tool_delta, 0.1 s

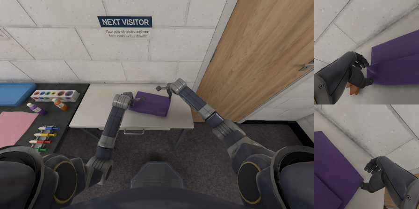R 88 603 510, -1 100 4, -6 -4 100, 40, tips 15 19 125, 21 74 125, 4 75 125, -12 75 122, -28 76 110. L -176 604 432, -1 100 10, 17 10 -98, 40, tips 15 -19 125, 21 -74 125, 4 -75 125, -13 -75 122, -28 -77 109. Base. Head 0 55. Camera 1460, 0 82 57, 100 0 0

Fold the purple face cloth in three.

R500500500t500500500i500500501l500500500 L505483513504499496501t500500500i500500500m500500500l500500500 B500500500
